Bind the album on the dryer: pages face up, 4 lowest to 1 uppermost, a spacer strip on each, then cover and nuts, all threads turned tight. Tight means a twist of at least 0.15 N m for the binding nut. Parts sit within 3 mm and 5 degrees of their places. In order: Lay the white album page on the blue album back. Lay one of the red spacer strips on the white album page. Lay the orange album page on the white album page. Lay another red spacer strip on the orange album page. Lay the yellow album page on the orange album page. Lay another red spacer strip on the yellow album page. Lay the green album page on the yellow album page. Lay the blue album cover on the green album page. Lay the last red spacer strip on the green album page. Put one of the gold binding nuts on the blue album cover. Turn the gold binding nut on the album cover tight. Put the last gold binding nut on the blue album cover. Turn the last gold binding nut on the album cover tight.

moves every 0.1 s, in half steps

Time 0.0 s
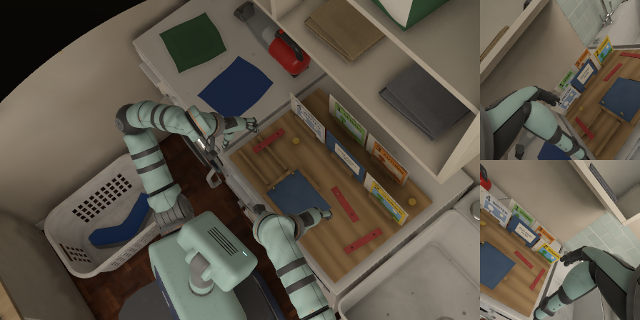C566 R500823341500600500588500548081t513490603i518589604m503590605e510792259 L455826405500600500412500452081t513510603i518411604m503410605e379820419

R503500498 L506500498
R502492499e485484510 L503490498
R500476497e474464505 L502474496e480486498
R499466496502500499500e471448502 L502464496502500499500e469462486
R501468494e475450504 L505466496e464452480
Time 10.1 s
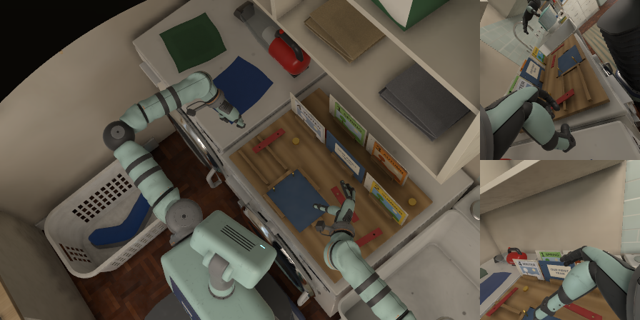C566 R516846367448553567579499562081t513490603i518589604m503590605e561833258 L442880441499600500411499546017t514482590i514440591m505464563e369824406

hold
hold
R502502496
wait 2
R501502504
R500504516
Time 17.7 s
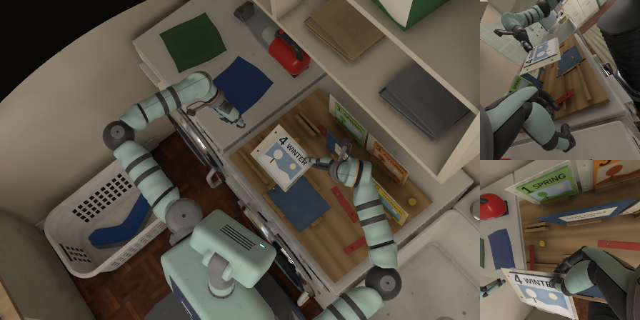C566 R503863398409519536526595516000t513532604i517545605m504545605e548846303 L442880441500600500411500546017t514482590i514440591m505464563e369824406

R539538416477500529500
R539542421480500526500
R534546430483500521500
R526552446487498515500
R519554460490498510500
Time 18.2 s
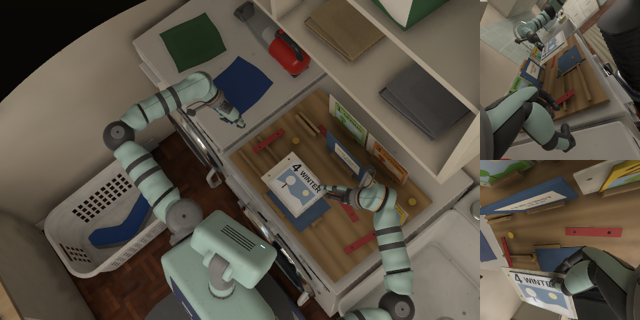C566 R512874380406506534507600500000t513532604i517545605m504545605e556856288 L442880441500600500411499546017t514482590i514440591m505464563e369824406

R513550472493500508500
R510542480497500505500
R508530484497500502500
R504518486
R501510492
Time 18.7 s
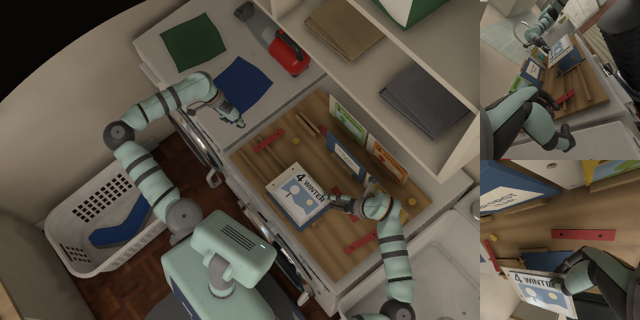C566 R514882376406505534504600497000t513532604i517545605m504545605e556861284 L442880441499600500411499546017t514482590i514440591m505464563e369824406

R501508494
hold
hold
hold
R499504496
R498510497
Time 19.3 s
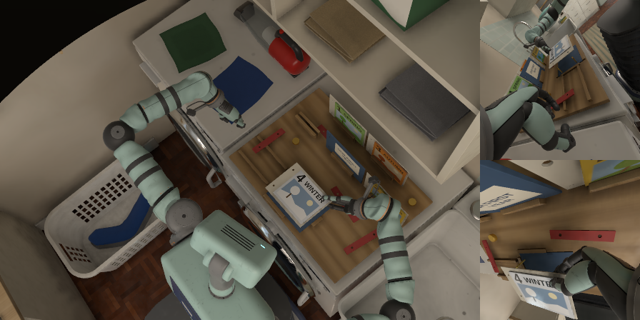C566 R514883376406505534504600497000t513532604i517545605m504545605e556862283 L442880441499600500411499546017t514482590i514440591m505464563e369824406

R498516497498500501500
R498520497498502501500
R498518497
R499512496
R499506496
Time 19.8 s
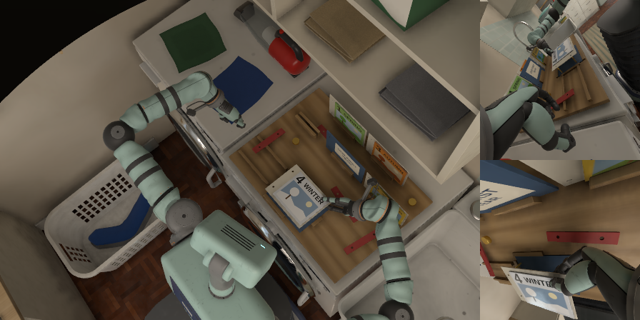C566 R513888376406505535503600496000t513532604i517545605m504545605e556864283 L442880441499600500411499546017t514482590i514440591m505464563e369824406

R499504496499500498500
R499504496
R500506497499500498500
R500510497498500497500
R500512497495500497500
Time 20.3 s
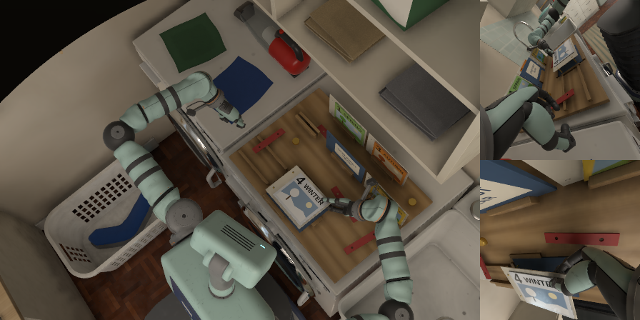C566 R513889376406507535505600494000t513532604i517545605m504545605e556864284 L442880441499600500411499546017t514482590i514440591m505464563e369824406

R498510497
R498506497499500498500
R499504496499500498500
hold
hold
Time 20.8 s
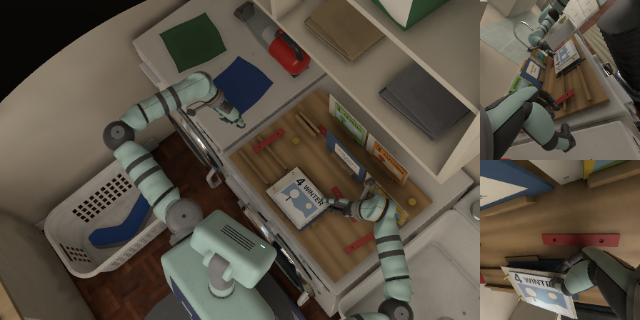C566 R513891376407509534507599492000t513532604i517545605m504545605e556864285 L442880441499600500411499546017t514482590i514440591m505464563e369824406

R500500497499500496500 L509500493500502500500
R500500497497500490500 L521502488498504501500
R500500497492500481500 L540504483497506500500
R499500498489502473500t502521490i499485493m500493496 L558506480496510501500
R498500497487502470500t501507498i500495498m500497499 L570514476495516504500
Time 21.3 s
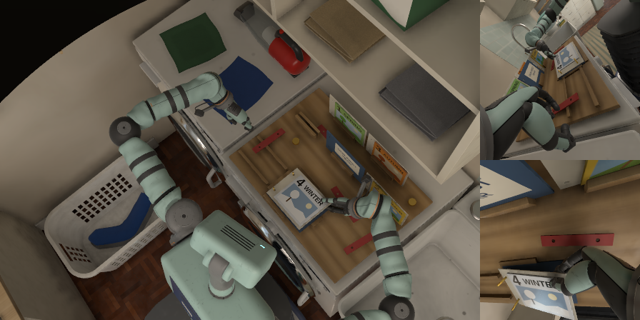C566 R513891376409524534521597486000t513532604i518545605m503545605e556858287 L450881439499600498413500550017t514482590i514440591m505464563e374825411

R498500497487500470500t500499500i500501500m500501500 L573522473494520505500
R499502498488500471500t500499500i499501500 L563528476492524503500e566540545
R498502497489500473500t500498500i499501500m500501500 L551534480491526505500e556560540
R496502498491500472500t500498500i499501500m500502500 L538538483491526505500e553566535
R496502498489500470500t500494500i500506499m500506499 L529534488492526503500e551562526
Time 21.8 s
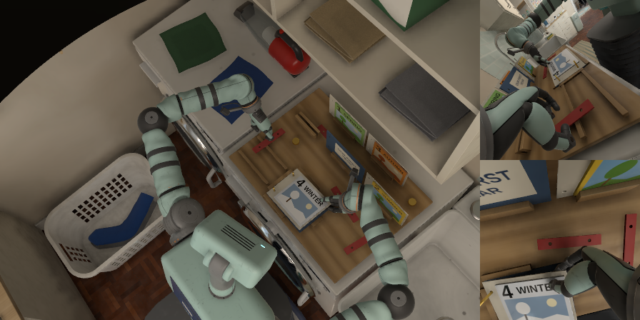C566 R513893376420551530546586476006t512530604i517548606m503548606e554847293 L466889434493599491427501569017t514482590i514440591m505464563e391835421

R499502496490500475500t500491500i500510499m500509499 L521530491492520503500e539554518
R501502494492500483500t500494500i500508499m500506499 L514520492495514504500e529538511
R502502493495500491500i500504500m500503500 L508510491498508501500e518526506
R507502492 L505506493500504500500e507520502
R511504491 L502502496500502500500e504518502
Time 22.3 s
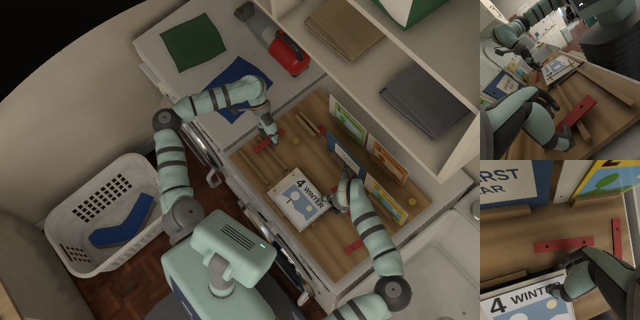C566 R514894376428564526557576471021t512523604i517556605m503556605e552841296 L469894433489599488436502577017t514482590i514440591m505464563e398843424

R515504490502498499500 L502500496e504512502
R517502489t500501500
R517500489503498500500
R516494488510496500500t500499500
R514486482523492500500t500499500
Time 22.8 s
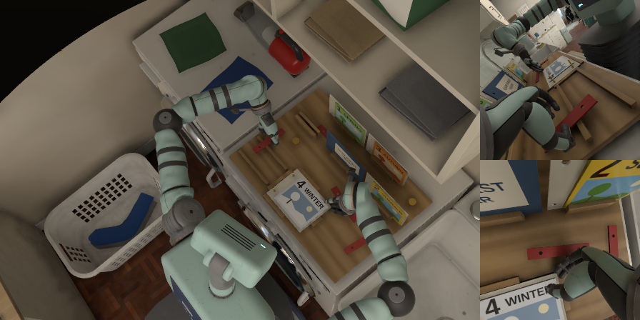C566 R518893374428564527558577475021t513523604i517556605m503556605e554841292 L470894433489599488437503577017t514482590i514440591m505464563e398844424

R514478479533490500500
R511472479541486501500
R510470477544484501500e516530452
R509468475547484501500m500501500
R510468477547482501500
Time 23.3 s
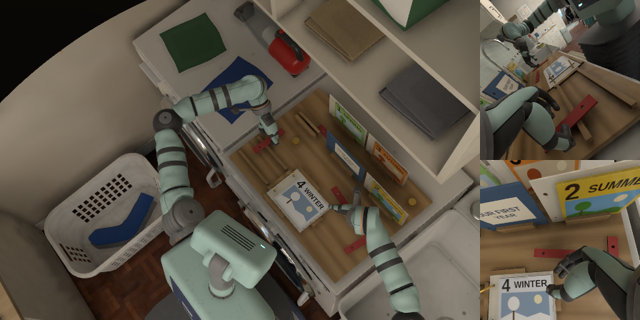C566 R521885369424551540560579513022t512522604i517556605m503556605e561847273 L470894432490599488437503577017t514482590i514440591m505464563e398844424

R510470480544482501500
R508474481538486500500
R506482485527490502500
R505490491517494502500
hold
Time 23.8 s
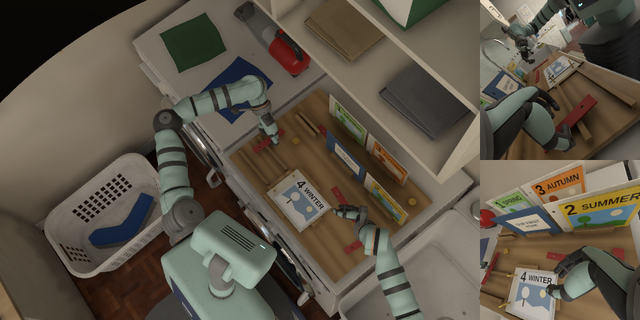C566 R523879366419538544556571543022t512522604i517556605m503557605e562854260 L470894432489599488437503577017t514482590i514440591m505464563e398844424

hold
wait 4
R500502497
hold
hold
L499506496
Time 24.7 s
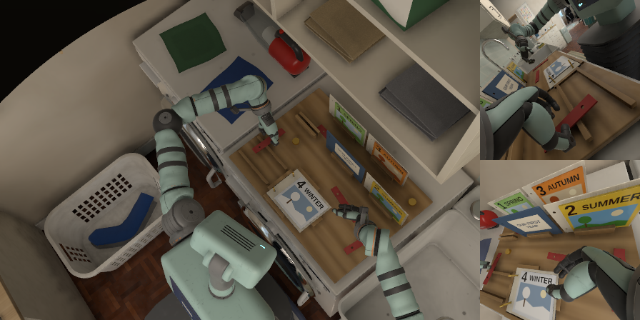C566 R523879366418537544556571543022t512522604i517556605m503557605e562854260 L470894433489599488437502577017t514482590i514440591m505464563e398844424

L499512496
L499518498
L499520498
L500518497501500502500
L500512497
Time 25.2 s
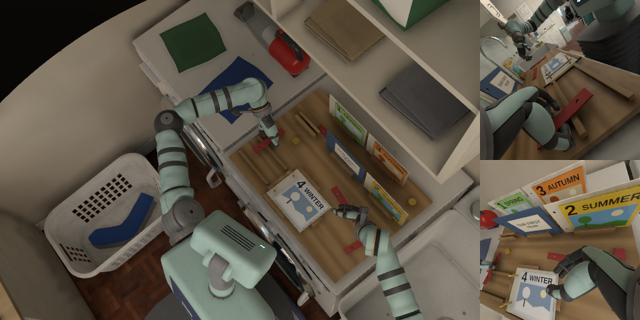C566 R523879366418537544556571543022t512522604i517556605m503557605e562854260 L469899433489599488436502577017t514482590i514440591m505464563e398846424

hold
hold
Lt500498500i500503500
Lt501496500i501505500
hold
Lt501496500i501505500
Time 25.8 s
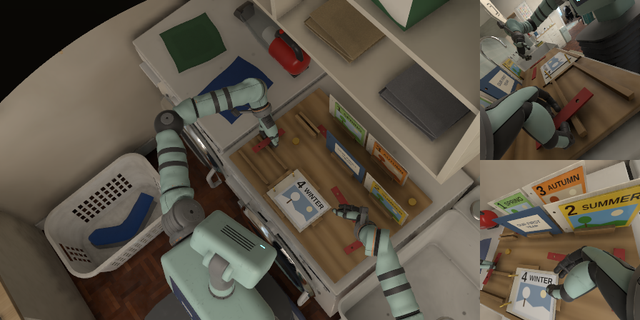C566 R523879366418537544556571543022t512522604i517556605m503557605e562854260 L469899433489599488437502577012t514478590i515444591m505464563e399846424

Li500505500
Li500505500
Lt500501500i500501500m500500499
Lt500499499i501503498m500500498
L499502496t500498499m500500497
Lt500496499i500504498m500500497
Lt500496499m500500497
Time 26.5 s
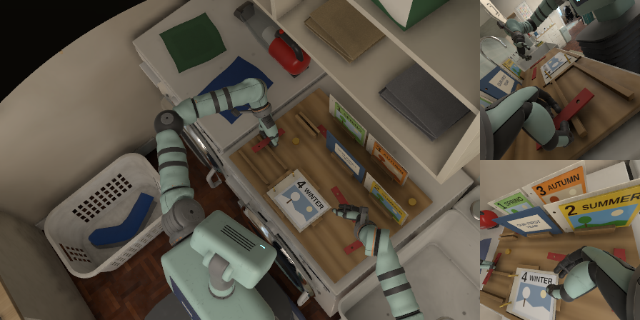C566 R523879366418537544556571543022t512522604i517556605m503557605e562854260 L469899433489599488437502577009t514477590i515446591m505463559e399846424

Lt500496499i501506498m500500497
Lt500495499
Lt500495498m500500497
hold
L499496496
L499488496m500500498
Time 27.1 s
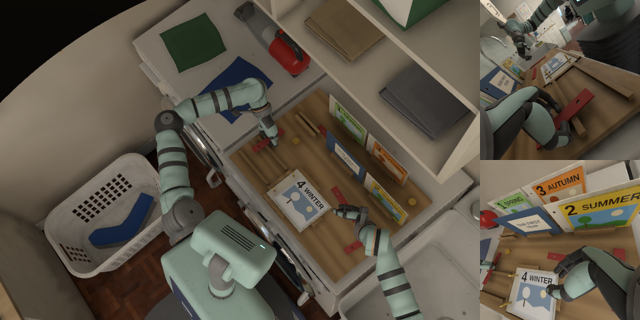C566 R523879366418537544556571543022t512522604i517556605m503557605e562854260 L469899433489599488437502577009t514477590i515446592m505463555e398846424

L501476494
L502466493
L506460482m500499499
L510456467
L515460448
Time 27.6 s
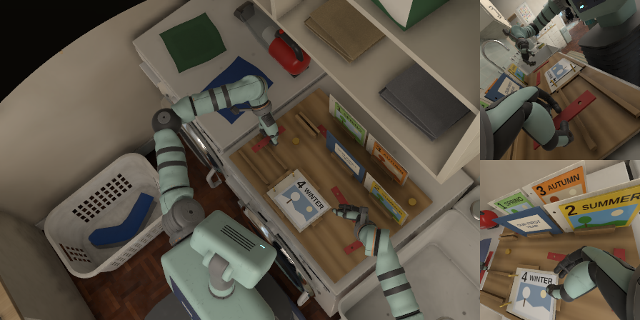C566 R523879366418537544556571543022t512522604i517556605m503557605e562854260 L470890429489599489436502577009t514477591i515446592m505463553e398842424

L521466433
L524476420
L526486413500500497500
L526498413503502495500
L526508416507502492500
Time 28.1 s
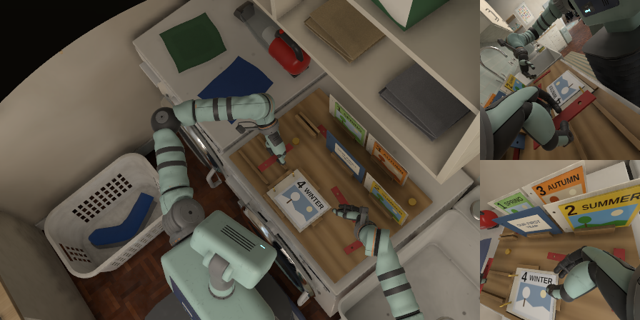C566 R523879366418537544556571543022t512522604i517556605m503557605e562854260 L477884409490599491437501578010t514477591i515446592m505462553e398840424

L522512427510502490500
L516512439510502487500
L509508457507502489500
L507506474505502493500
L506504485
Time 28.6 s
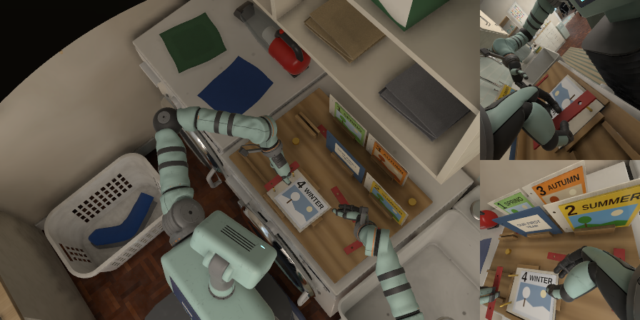C566 R523879366418537544556571543022t512522604i517556605m503557605e562854260 L481887396499600499438500579010t514477591i515446592m505462553e399841424

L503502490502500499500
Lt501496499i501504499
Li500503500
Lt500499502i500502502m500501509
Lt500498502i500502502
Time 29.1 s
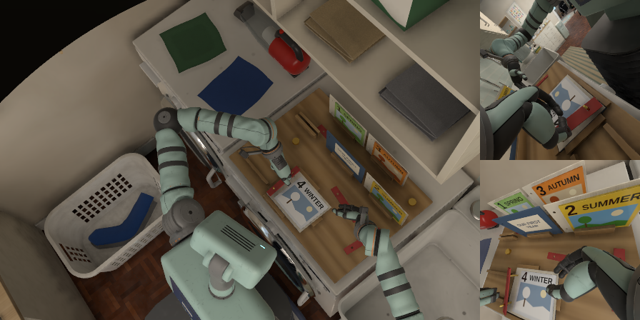C566 R523879366418537544556571543022t512522604i517556605m503557605e562854260 L481887395500600500438500579000t515471589i516454590m505463555e399841424

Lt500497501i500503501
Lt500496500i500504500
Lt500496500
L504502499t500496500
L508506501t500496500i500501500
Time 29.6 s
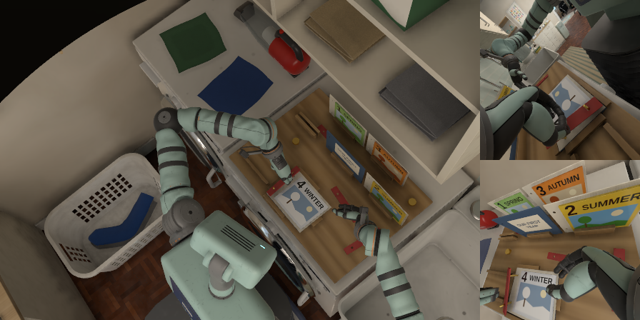C566 R523879366418537544556571543022t512522604i517556605m503557605e562854260 L481887395500600500438500579000t515467591i516457592m505464562e400842424

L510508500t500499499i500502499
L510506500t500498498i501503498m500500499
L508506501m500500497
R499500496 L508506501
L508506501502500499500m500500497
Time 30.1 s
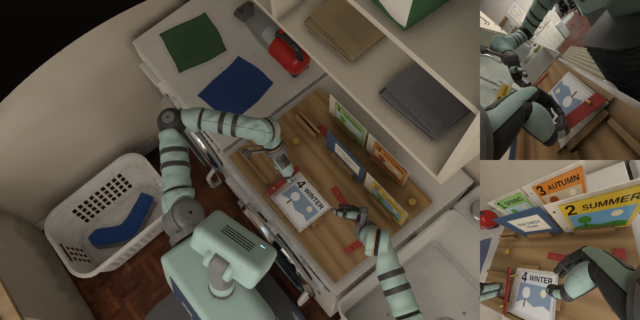C566 R523879366418537544556571543022t512522604i517556605m503557605e562854260 L484889397500600499438500579000t515466590i517457592m505463560e402843425

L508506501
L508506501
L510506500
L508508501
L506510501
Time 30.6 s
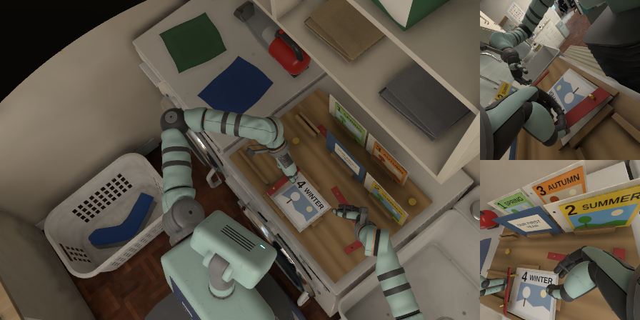C566 R523879366418537544556571543022t512522604i517556605m503557605e562854260 L486890398500600500438500579000t515466590i517457592m505463558e404845425

L503510498
L502510496t500499499
L501512494
L499512496
L499512496
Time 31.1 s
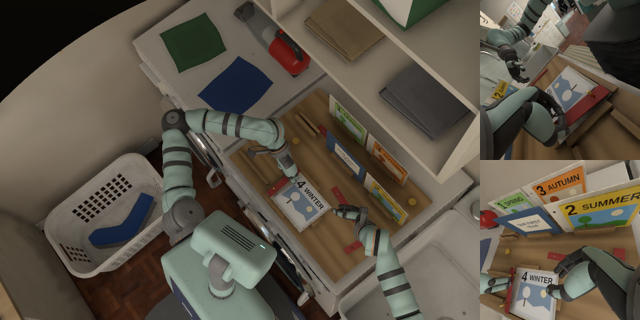C566 R523879366418537544556571543022t512522604i517556605m503557605e562854260 L486893398500600500439500579000t514467590i517458591m505463558e404846425

L498510494
L497508492
L497508492
L497510492
L497510492
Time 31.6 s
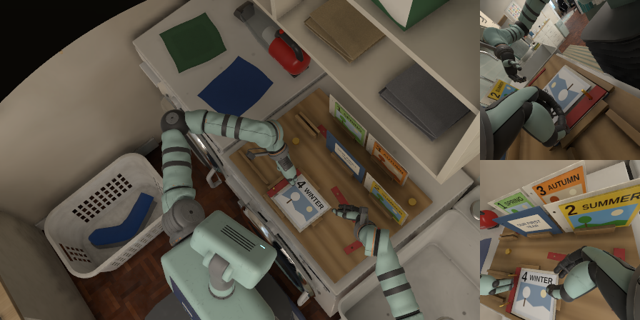C566 R523879366418537544556571543022t512522604i517556605m503557605e562854260 L485896397500600500438500579000t514467590i517458591m505463558e403847425

L497508492
L497508492
L497510492
L498508494
L499504496
